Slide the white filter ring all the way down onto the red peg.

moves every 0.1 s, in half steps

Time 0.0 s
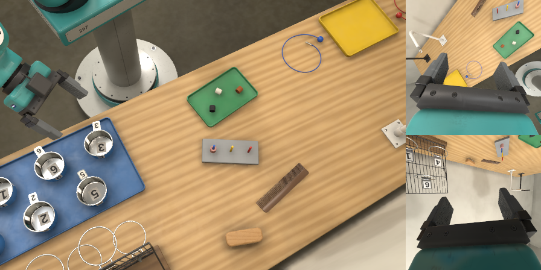C569 R444680331572560466534512593094 L560663406523576439414545524094

R500500500500500500460
R513510511501500503460
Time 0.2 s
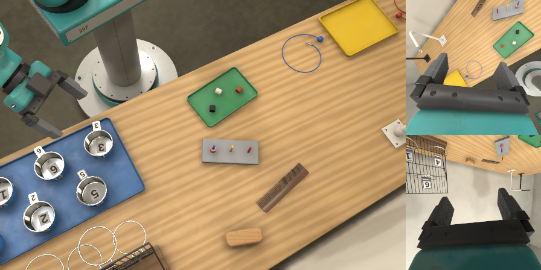C569 R444680331572560465534512593091 L560663406523576440414545524094

R533524528507502504460
R553538545511502506467
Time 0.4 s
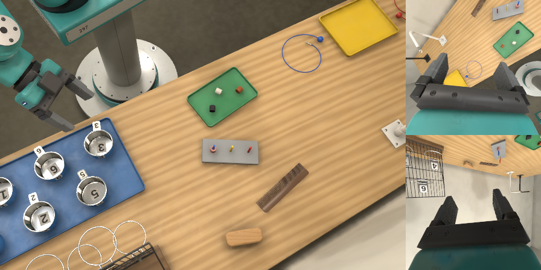C569 R449684335571563467535510593068 L560663406523576440414545524094

R562546554510504508500
R567548558508504507500
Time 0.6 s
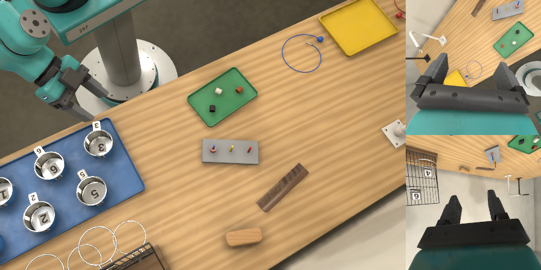C569 R457690341568566468536507593050 L560663406523576440414545524094

R570550556507504504500
R568550556505504504500
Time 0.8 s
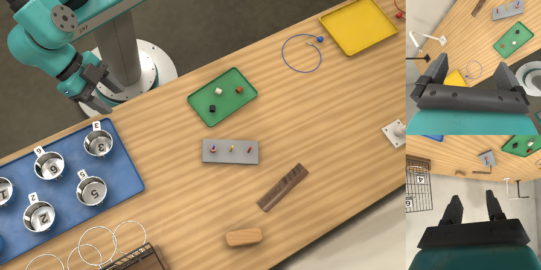C569 R464695347567568469538505593049 L560663406523576440414545524094

R570550556504502506500
R569550554504502506500
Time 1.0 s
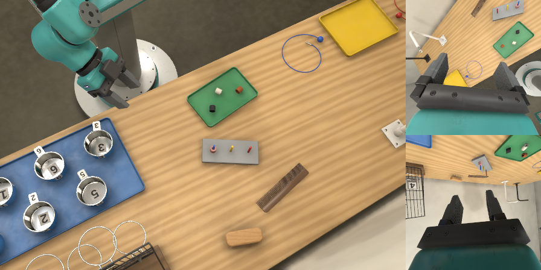C569 R472701354565570470538505592049 L560663406523576440414545524094

R571552553503504505500
R569552554501504504500
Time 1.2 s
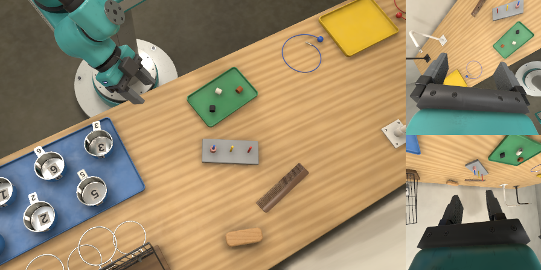C569 R478705358563571469539505592049 L560663406523576440414545524094

R569550552499502504500
R570550550499502504500
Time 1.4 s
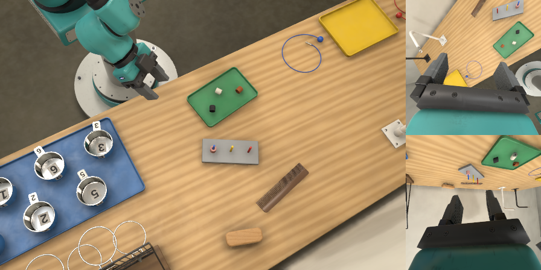C569 R488712365562572468540506591049 L560663406523576440414545524094

R572554551499502502500
R572554549499502497500
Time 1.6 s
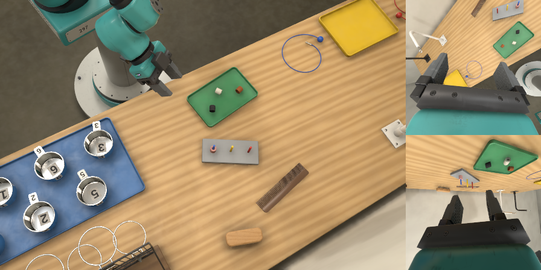C569 R496719371561572467541506591049 L560663406523576440414545524094

R571552548497502495500
R573554547498502493500
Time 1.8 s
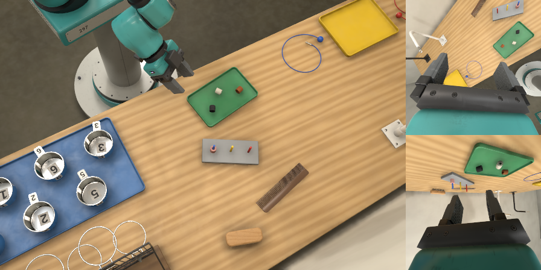C569 R502723375562571467542506591049 L560663406523576440414545524094

R574556545501500492500
R569552541501500490500
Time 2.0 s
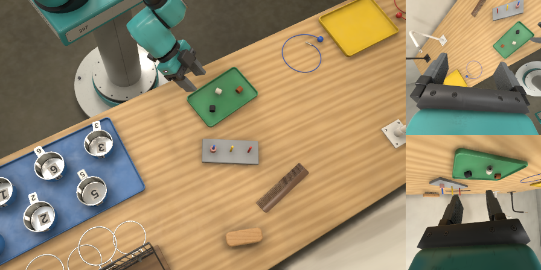C569 R512731381565569467542504591049 L560663406523576440414545524094

R558544534502502488500
R543534524501502490500
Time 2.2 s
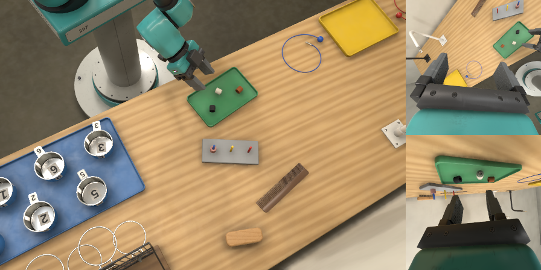C569 R517734384567567467543502590049 L560663406523576440414545524094

R529524516502500492500
R516512509
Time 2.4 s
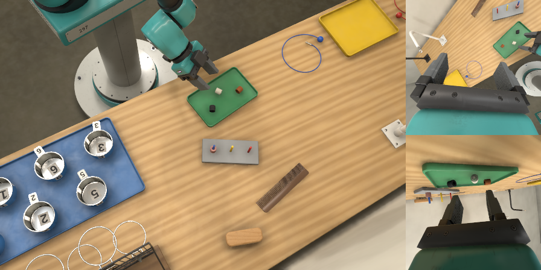C569 R521737386569565467543500590049 L560663406523576440414545524094

hold
hold
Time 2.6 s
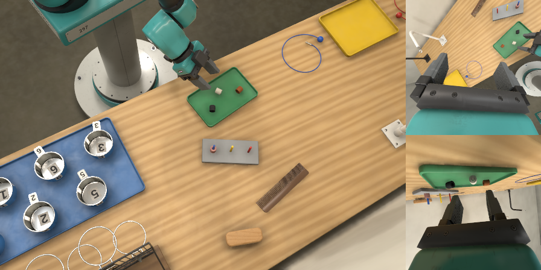C569 R521738386569565467543500590049 L560663406523576439414545524094

hold
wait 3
R520512492500502500494
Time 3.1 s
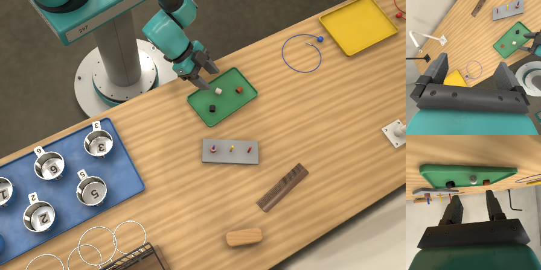C569 R521738386569565467543500590049 L560663406523576439414545524094

R539522483500504500500
R541530484500504500494
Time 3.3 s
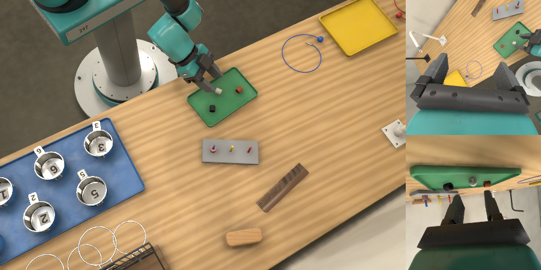C569 R525740384568565466544500590043 L560663406523576439414545524094

R529532488500504500494
R519530494500504500494
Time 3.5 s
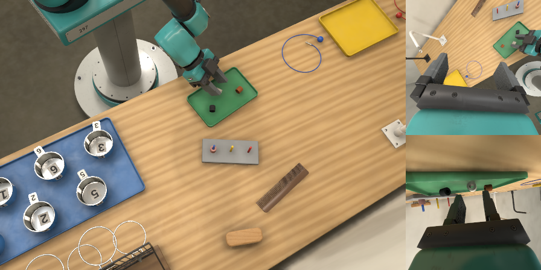C569 R528743383568565466545500589037 L560663406523576439414545524094

R509524497500502500494
R503514499500500500494
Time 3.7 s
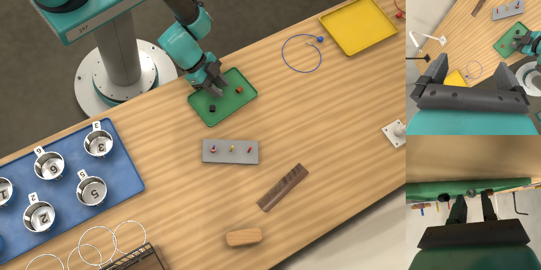C569 R530746382567565465546500589031 L560663406523576439414545524094

R500506500498500499494
R500502500500500500494
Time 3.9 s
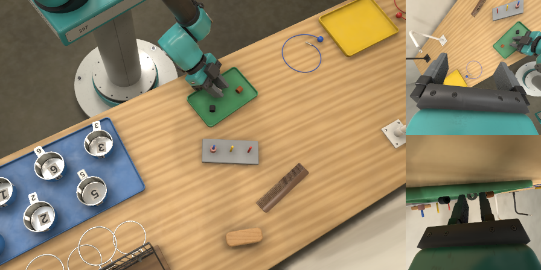C569 R530747382568564464546500589025 L560663406523576439414545524094

R500500500500500500494
R500498500500500500494
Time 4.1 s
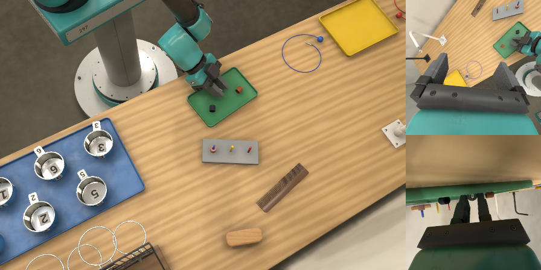C569 R530747382568564464546500589019 L560663406523576439414545524094

R499500502500500500494
hold
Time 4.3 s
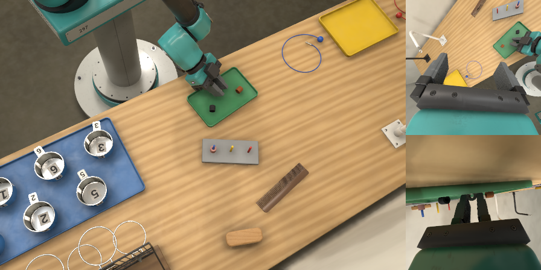C569 R530747382568564464546500589016 L560663406523576439414545524094

hold
R500500500500500500494
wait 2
R503476497489496501500
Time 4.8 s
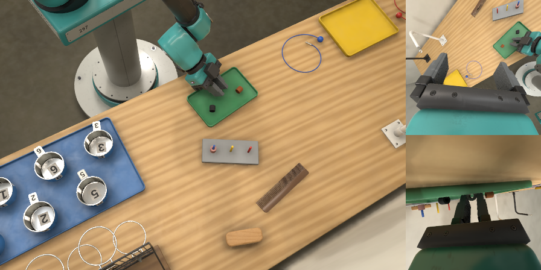C569 R530747382568564464546500589016 L560663406523576439414545524094

R504454493477490505500
R507454492463482515500
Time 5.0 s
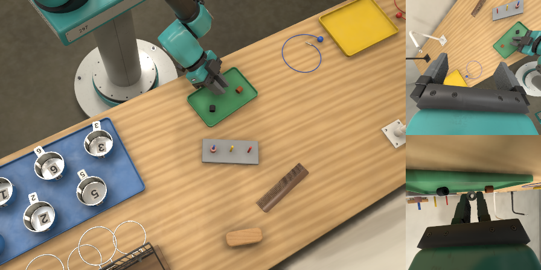C569 R530744382568563462544506589016 L560663406523576439414545524094

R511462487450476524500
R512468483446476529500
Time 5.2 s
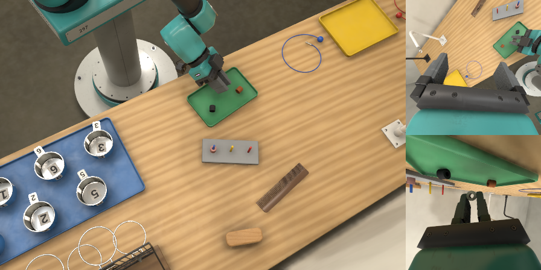C569 R532738380566561456533529590016 L560663406523576439414545524094

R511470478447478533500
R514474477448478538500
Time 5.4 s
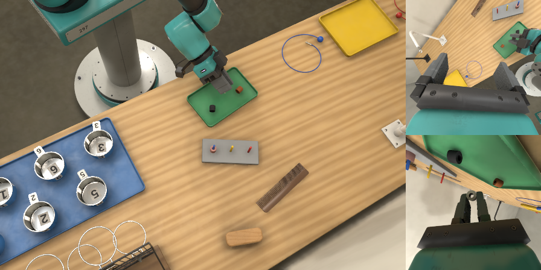C569 R533734378562559449521550584016 L560663406523576439414545524094

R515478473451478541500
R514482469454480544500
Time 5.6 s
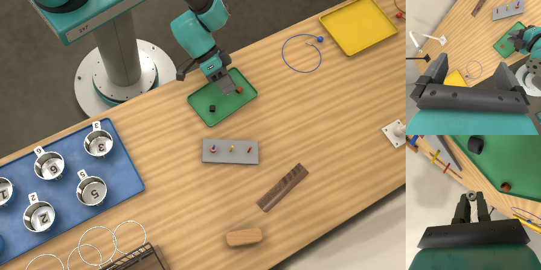C569 R534732376559558444509564576016 L560663406523576439414545524094

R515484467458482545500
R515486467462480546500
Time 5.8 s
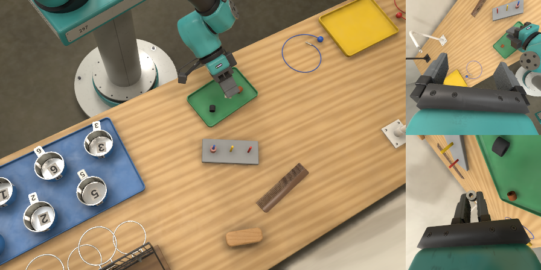C569 R536730371552558437488578561016 L560663406523576439414545524094

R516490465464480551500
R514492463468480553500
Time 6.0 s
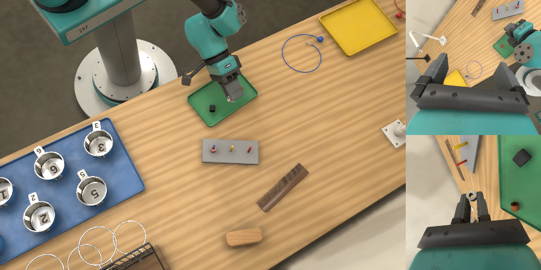C569 R537729369547558434473581552016 L560663406523576439414545524094

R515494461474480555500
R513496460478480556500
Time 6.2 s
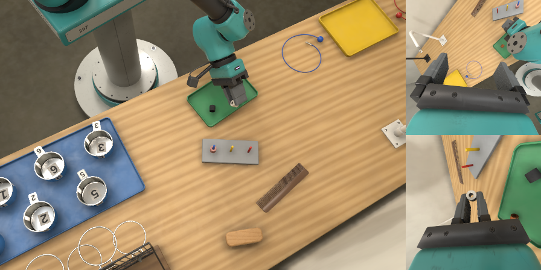C569 R539728363538560429449577537016 L560663406523576439414545524094

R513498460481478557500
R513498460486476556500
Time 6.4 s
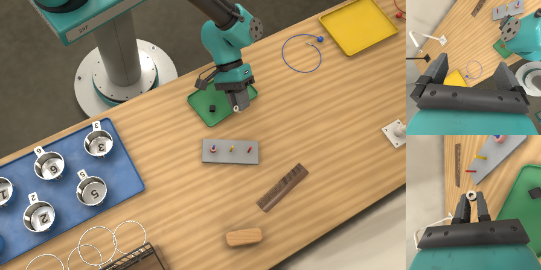C569 R541728359530562428430566528016 L560663406523576439414545524094

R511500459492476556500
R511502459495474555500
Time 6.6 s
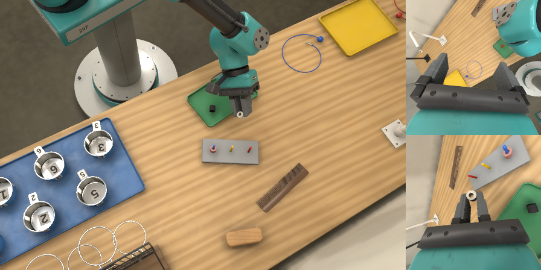C569 R542728354523565428416550519016 L560663406523576439414545524094

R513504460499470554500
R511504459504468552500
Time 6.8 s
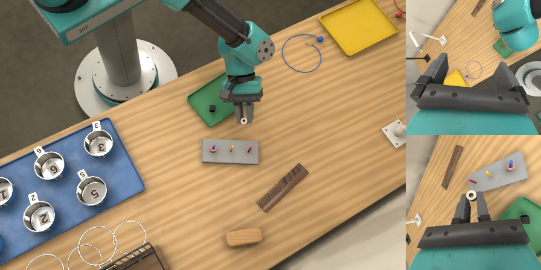C569 R543728350516569430405531509016 L560663406523576439414545524094

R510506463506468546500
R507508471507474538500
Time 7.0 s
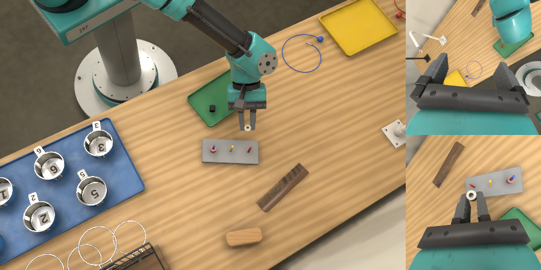C569 R544729346512573432401517500016 L560663406523576439414545524094

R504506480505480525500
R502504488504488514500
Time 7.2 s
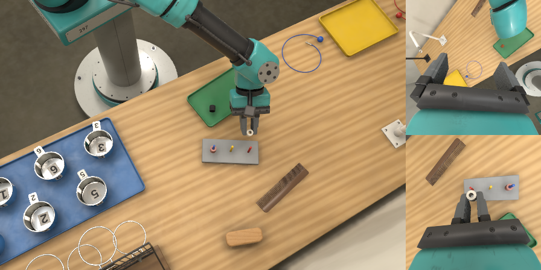C569 R545730343509576435401503490016 L560663406523576439414545524094

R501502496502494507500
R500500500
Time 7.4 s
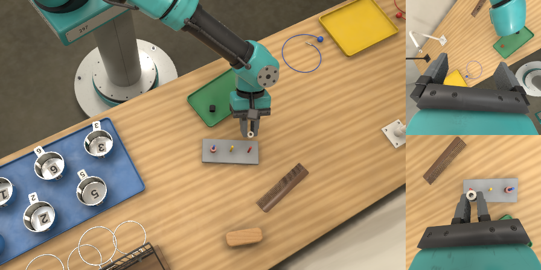C569 R545730343508577436401500488016 L560663406523576439414545524094

hold
hold
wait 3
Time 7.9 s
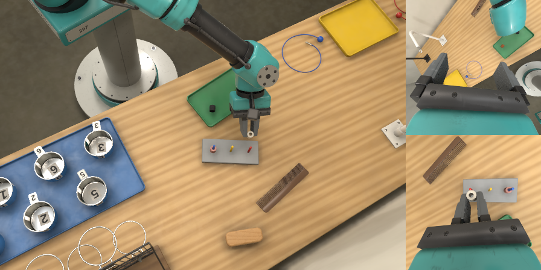C569 R545730343508577436401500488016 L560663406523576439414545524094

R504506493496508501500
R508514488489516501500
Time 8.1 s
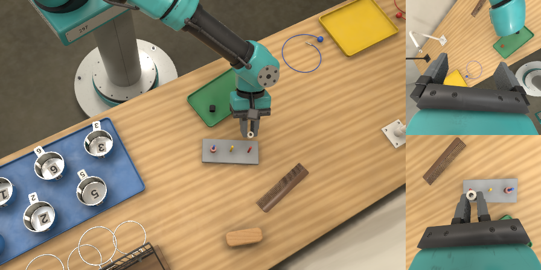C569 R545730342508576436401500488016 L560663406523576439414545524094

R511520485485520501500
R512522483483522501500
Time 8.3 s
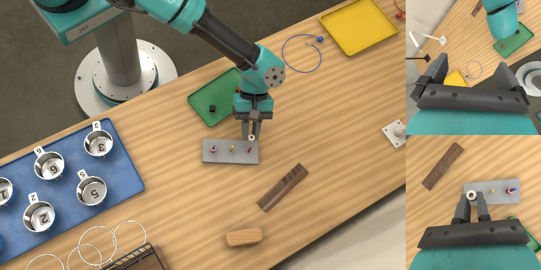C569 R547732340501572431400499498016 L560663406523576439414545524094

R509526484483524501500
R506526487485524499500
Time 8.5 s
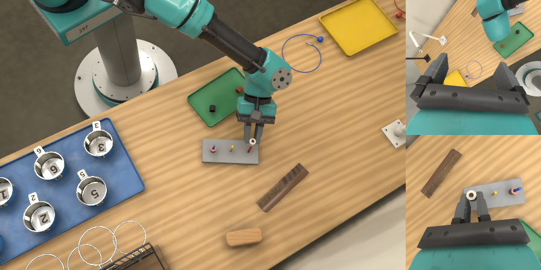C569 R548735339495568427400499507016 L560663406523576439414545524094

R504520493489518501500
R503510497494510500500
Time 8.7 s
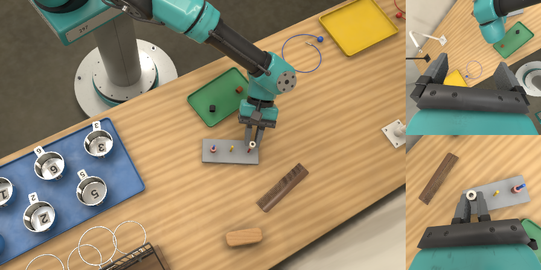C569 R548737338489565425401499514016 L560663406523576440414545524094

hold
R500502500
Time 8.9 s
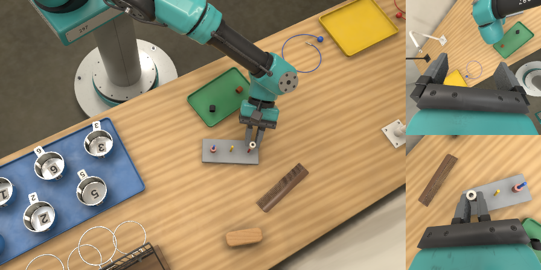C569 R548738337488564424401500516016 L560663406523576439414545524094

hold
hold
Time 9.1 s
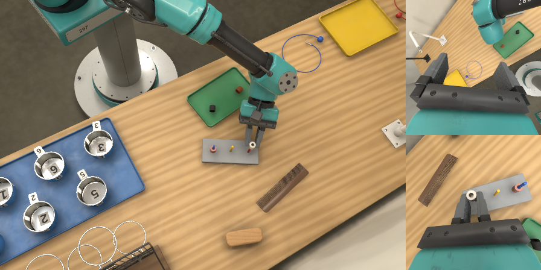C569 R548738338488564424401500516016 L560663406523576439414545524094

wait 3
R500502500
R500504500
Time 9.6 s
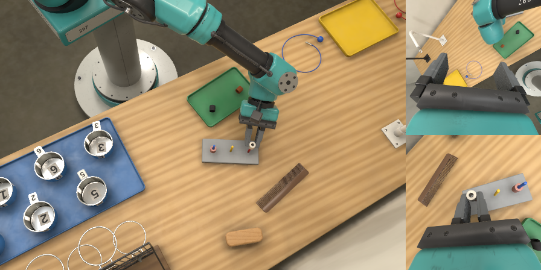C569 R548738338488564424401500516016 L560663406523576439414545524094

R500506500
hold
